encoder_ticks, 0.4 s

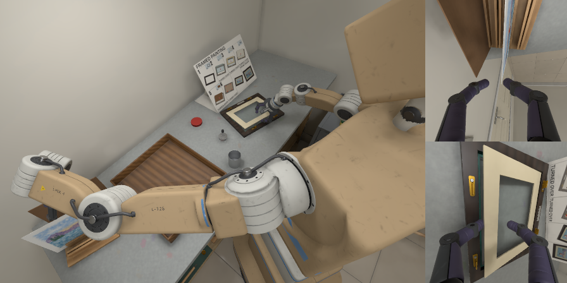R joints 48 -3 -28 35 -25 -46 38, 593 -102 43, 44 20 -87, 86 16 48, 40, tips 0 -29 146, 0 28 147. L joints 55 69 -19 40 -64 -59 42, 336 830 253, 5 58 -82, -96 -19 -19, 25, tips 0 21 146, 0 -20 146. Torso joints 555. Base. Camera -98 384 872, 60 -17 -78, -36 -93 -7
2594,2012,1731,2445,1761,1525,2475,40,0,-29,146,0,28,147,2673,2833,1827,2508,1317,1380,2527,25,0,21,146,0,-20,146,555,0,0,2048

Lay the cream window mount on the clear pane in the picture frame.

2670,1933,1907,2258,1889,1483,2237,36,0,-26,146,0,27,147,2672,2834,1828,2510,1314,1380,2530,25,0,21,146,0,-21,146,555,0,0,2048
